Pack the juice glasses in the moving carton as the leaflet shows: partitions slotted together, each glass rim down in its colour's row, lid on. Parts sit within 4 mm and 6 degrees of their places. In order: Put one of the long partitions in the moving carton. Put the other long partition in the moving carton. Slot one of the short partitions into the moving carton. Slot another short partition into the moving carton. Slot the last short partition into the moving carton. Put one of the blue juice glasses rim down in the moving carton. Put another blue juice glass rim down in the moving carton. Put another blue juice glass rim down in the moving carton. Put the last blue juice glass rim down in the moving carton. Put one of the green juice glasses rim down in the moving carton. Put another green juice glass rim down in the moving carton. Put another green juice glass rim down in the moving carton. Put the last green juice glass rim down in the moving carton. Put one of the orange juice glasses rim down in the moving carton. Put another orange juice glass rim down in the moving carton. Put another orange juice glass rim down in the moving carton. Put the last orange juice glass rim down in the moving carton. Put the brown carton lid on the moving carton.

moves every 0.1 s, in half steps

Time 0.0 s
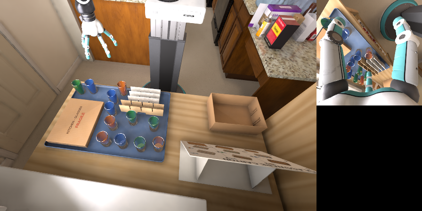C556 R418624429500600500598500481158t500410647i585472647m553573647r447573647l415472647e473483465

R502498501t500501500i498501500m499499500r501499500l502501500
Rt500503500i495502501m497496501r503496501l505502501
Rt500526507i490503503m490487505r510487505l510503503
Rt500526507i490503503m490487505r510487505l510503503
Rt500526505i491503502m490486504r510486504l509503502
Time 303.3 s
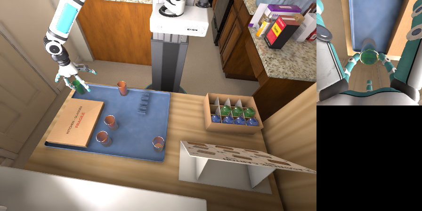C556 R377667403500600500419500442158t500382627i611464629m521527652r431595629l468489652e446540442

R503442495m495497500l504503500
R504432466489506502500
R506442434476514503500
R507466415469518503500
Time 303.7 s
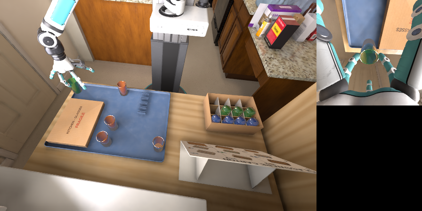C556 R377655396499600491416494446158t500382627i611464629m520528653r431595629l467489653e450533442

R506488410469520503500
R504498426473516504500
R503498449479510503500
R503498478
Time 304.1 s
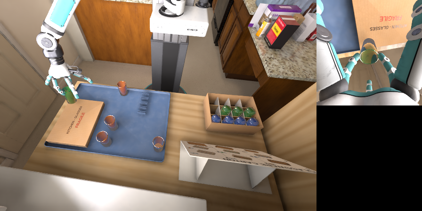C556 R378654379495596473411484458158t500382627i611464629m520528653r431595629l467489653e451533440

R503498495
hold
R502496501
R502498501
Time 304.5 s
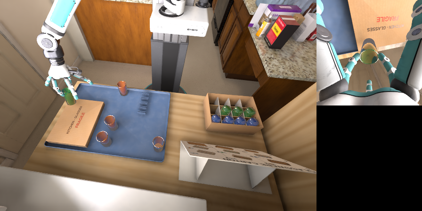C556 R378654378495596472410483459158t500382627i611464629m520528653r431595629l467489653e451534439

R504510501
R506520502
R509520501
R512514501
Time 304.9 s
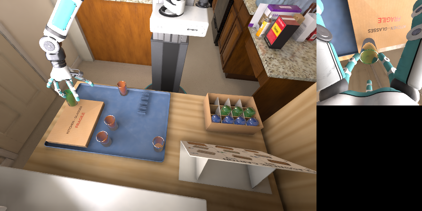C556 R378658378495596472410483459158t500382627i611464629m520528653r431595629l467489653e450535439

R521506497
R531502497
R542502495
R549502492
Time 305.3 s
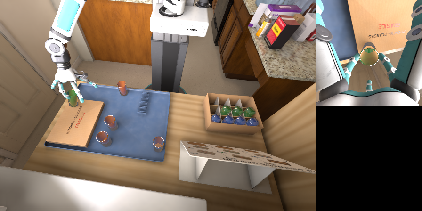C556 R385659377495596472410483459158t500382627i611464629m520528653r431595629l467490653e452533438

R554508491503502499500
R554512491507500497500
R547518491511500498500
R540522491514500497500
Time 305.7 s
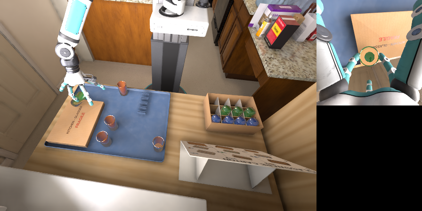C556 R394662375495597475410485459158t500382627i611464629m520528653r431595629l467490653e456531434

R533526494511500498500
R529526496508500498500
R524526500500500500500
R519526501492500502500
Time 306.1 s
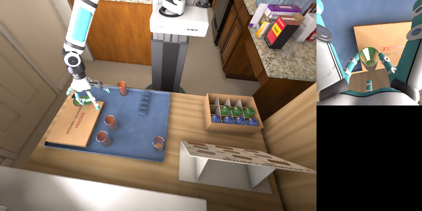C556 R402669373496598481410489458158t500382627i611464629m520527653r431595629l467490653e458533431

R513520502
R509514501
R507510500
R504506501
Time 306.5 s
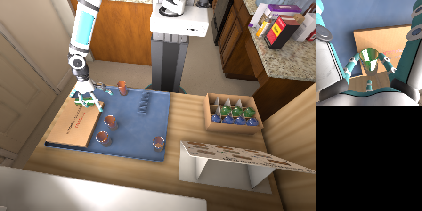C556 R403673373496598479410487458158t500382627i611464629m520527653r431595629l467490653e457535430

R503502502
hold
hold
R502498501m503504500l496498500
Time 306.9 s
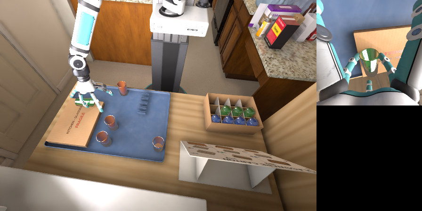C556 R404673373496598478410487458158t500382627i611464629m520527653r431595629l467490653e457535430

hold
Rl496498499
Rm502504499l496498499
Rm502504499l496498499
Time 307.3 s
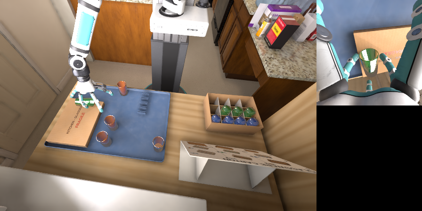C556 R404673373496598479410487458158t500382627i611464629m523532653r431595629l462488652e457535430

Rm503504499l496498499
Rm503503499l496499499
Rm503503499l496499499
Rm503503499l496499499
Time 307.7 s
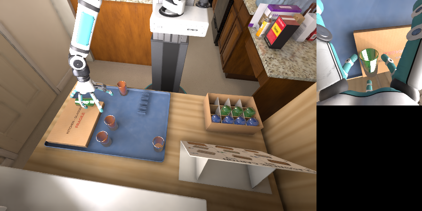C556 R404673373496598479410487458158t500382627i611464629m526535652r431595629l458487651e457535430

Rm502504499l496499499
Rl498499499
Rm500501499l500500499
R499498502m500499499l501500499
R478500504497496501500l502500499
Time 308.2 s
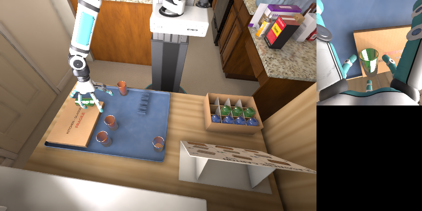C556 R404673373496598479410487458158t500382627i611464629m527538650r431595629l456486650e457535430

R456502509497492501500m499498499l502501499
R440502510500490500500m499499499l502501499
R434502508500488500500m499499499l502501499
R445502506500490500500m499499499l502501499
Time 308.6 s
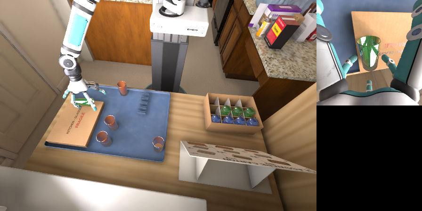C556 R392674374498597478413487452158t500382627i611464629m526536649r431595629l459487649e452542432

R462502506499494502500m499498499l502501499
R483500503499496502500m499498499l502500499
Rm499498499l502500499
Rm499498498l501500499
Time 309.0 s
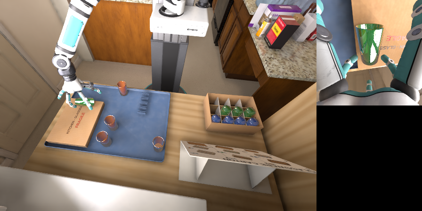C556 R386675375498597477415487449158t500382627i611464629m525534648r431595629l461487647e449546433

R502496501m499499499
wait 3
Rm497497501l504501501
hold
Rm497497501l504502501
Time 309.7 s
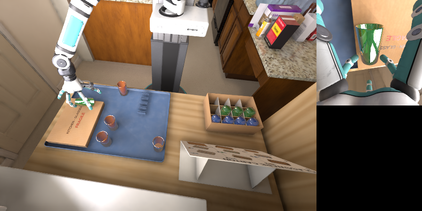C556 R386675375498597477415486449158t500382627i611464629m522531648r431595629l464488648e449546433

Rm498496501l504502501
Rm498496501l504502501
Rm498496501l504501501
Rm497497501l504501501
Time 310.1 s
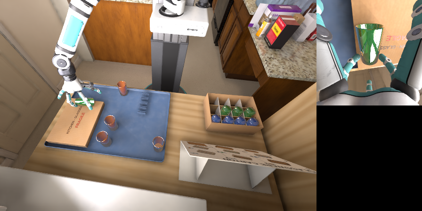C556 R386675375498597477415486449158t500382627i611464629m520527649r431595629l468490649e449546433

Rm497497501l504501501
Rm497497501l504501501
Rl504501501
Rm497497501
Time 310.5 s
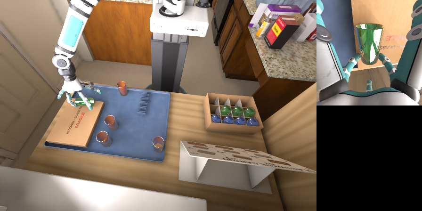C556 R386675375498597477415486449158t500382627i611464629m519526651r431595629l471490651e449545433

Rl504502501
Rl504503500
Rm496497500
R503494502m495496500l505504499
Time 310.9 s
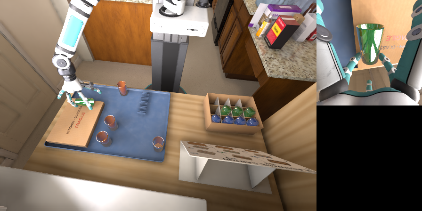C556 R386675375498597477415486449158t500382627i611464629m520527653r431595629l473491652e449545433

R506486499506500499500
R508478498511500498500
R515468496518500498500
R521462495524500500500
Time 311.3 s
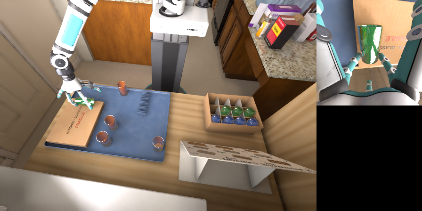C556 R388671374500599485415492448158t500382627i611464629m519527654r431595629l472491653e451544431

R526460494524500500500
R532460495520500499500
R538464497513500499500
R546470497506500499500
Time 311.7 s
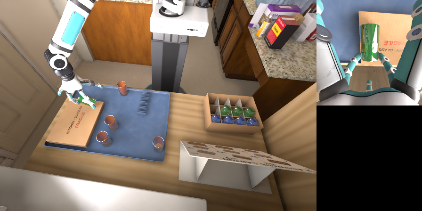C556 R394663373500600499415500447158t500382627i611464629m519527654r431595629l472491653e456540428

R549478499
R550482498
R550490498
R550496498499500497500
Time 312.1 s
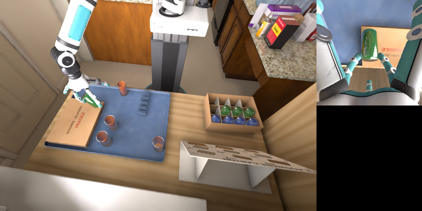C556 R404660373500600500415500448158t500382627i611464629m519527654r431595629l472491653e461532427

R547502498
R539506500
R524504500
R512498501
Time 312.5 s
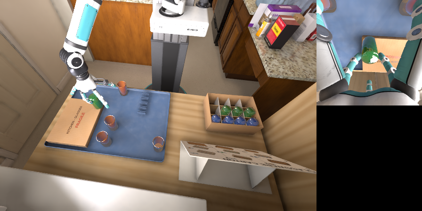C556 R413661372501600500415501448158t500382627i611464629m519527654r431595629l472491653e464529426

R503488502
R503478502
R512462501500494500500
R529456500500482500500
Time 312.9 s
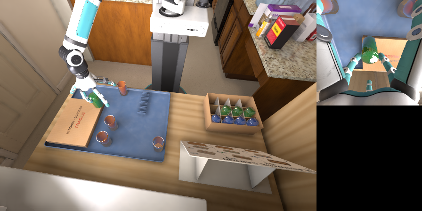C556 R413658372501600500415501447158t500382627i611464629m519527654r431595629l472491653e466526427

R565462496500460500500
R599476492500438500500
R619482491500426500500
R621484493500424500500
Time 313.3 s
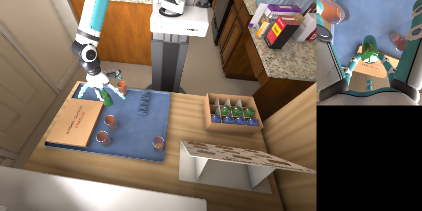C556 R429651371501600500439500421158t500382627i611464629m519527654r431595629l472491653e476517428

R619484491500424500500
R619484491501424498500
R621484493501424498500
R618484493499426497500
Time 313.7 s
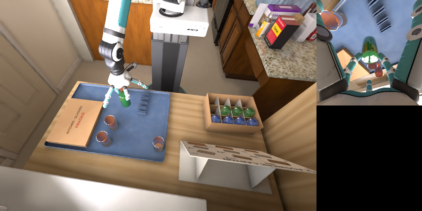C556 R459648368500600501499501400158t500382627i611464629m519527654r431595629l472491653e490509428

R618484493499426497500
R618484493501424498500
R619484491500424500500
R619484491498426499500
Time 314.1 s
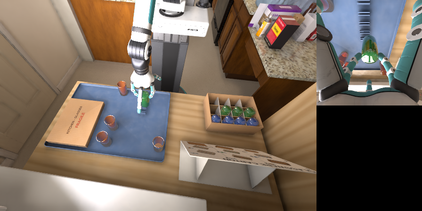C556 R485645366500600501554501416158t500382627i611464629m519527654r431595629l472491653e503504428

R618484493499426497500
R617484495499424497500
R617484492499424497500
R617484492498426499500
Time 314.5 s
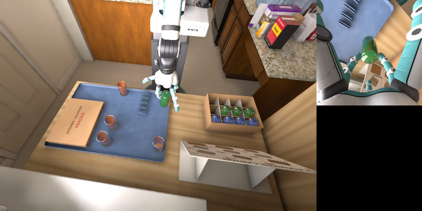C556 R507642365500600501588501452158t500382627i611464629m519527654r431595629l472491653e515502430

R617484492498426499500
R618484493501424498500
R617484492501424498500
R615484494499426497500
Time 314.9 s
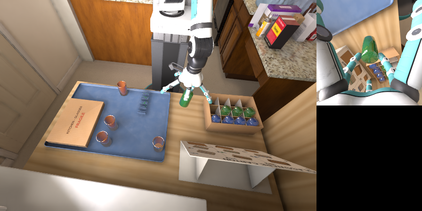C556 R533639362499600501600501508158t500382627i611464629m519527654r431595629l472491653e526502430

R615484494499426497500
R617484492499424497500
R615484494499426497500
R610486495498430499500
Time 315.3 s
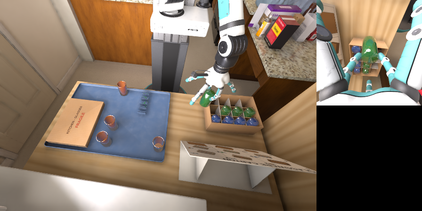C556 R559637360499600501580500560158t500382627i611464629m519527654r431595629l472491653e537504430

R588498495498442499500
R561512495499458497500
R529526500499480497500
R506532502
